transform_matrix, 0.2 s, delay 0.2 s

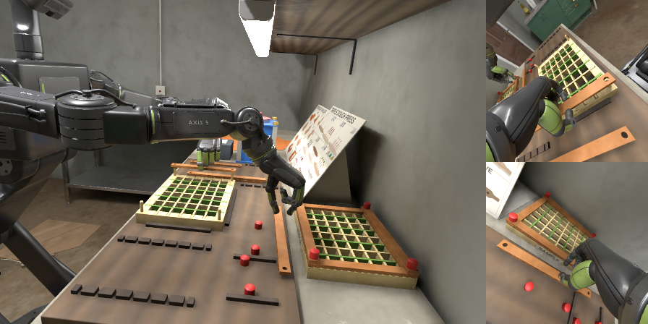R 723 -150 935, 0 0 -100, 100 2 0, 7, tips 15 31 124, 15 63 125, 6 43 74, -10 40 66, -22 39 60. L 475 140 915, 1 0 -100, 1 100 0, 9, tips 19 -29 107, 19 -62 108, 6 -45 62, -10 -43 56, -22 -42 51. Base. Camera 658 -793 1232, -6 96 -28, 99 8 7
right matrix: -0.022 1.000 0.000 0.723 1.000 0.022 0.002 -0.150 0.002 0.000 -1.000 0.935; gripper: 0.007; thumb: 0.015 0.031 0.124; index: 0.015 0.063 0.125; middle: 0.006 0.043 0.074; ring: -0.010 0.040 0.066; little: -0.022 0.039 0.060
left matrix: -1.000 0.015 0.005 0.475 0.015 1.000 -0.001 0.140 -0.005 -0.001 -1.000 0.915; gripper: 0.009; thumb: 0.019 -0.029 0.107; index: 0.019 -0.062 0.108; middle: 0.006 -0.045 0.062; ring: -0.010 -0.043 0.056; little: -0.022 -0.042 0.051
base: 0.000 0.000 0.000

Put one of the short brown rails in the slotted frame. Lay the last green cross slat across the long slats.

right matrix: -0.022 1.000 0.000 0.723 1.000 0.022 0.001 -0.150 0.001 0.000 -1.000 0.935; little: -0.021 0.039 0.060
left matrix: -1.000 0.014 0.005 0.475 0.014 1.000 -0.001 0.139 -0.005 -0.001 -1.000 0.909; gripper: 0.000; thumb: 0.019 -0.034 0.106; index: 0.020 -0.055 0.104; ring: -0.011 -0.042 0.056; little: -0.021 -0.041 0.051
